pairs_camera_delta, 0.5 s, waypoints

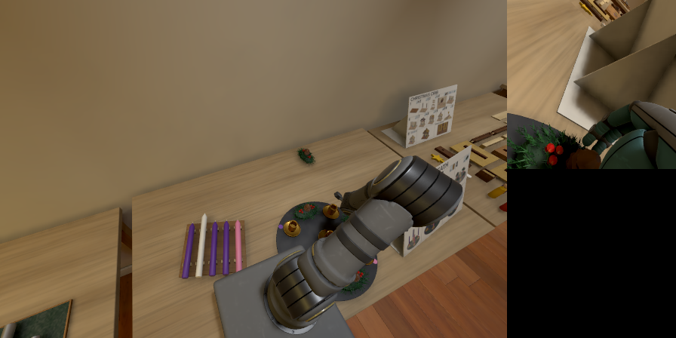R 409 213 759, 0 67 74, 99 -12 11, 36, tips 13 15 104, 18 64 105, 3 63 105. Base. Head -22 48. Camera 767, 0 -67 -74

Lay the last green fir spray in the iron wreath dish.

position x=-1 y=-8 z=-8 rotation rx=+0.0 ry=-0.2 rz=-0.2 grip=-1 thumb thumb_x=+0 thumb_y=+0 thumb_z=+0 index index_x=+0 index_y=+0 index_z=+0 middle middle_x=+0 middle_y=+0 middle_z=+0 | base forward=+0 left=+0 turn_left=+0.0
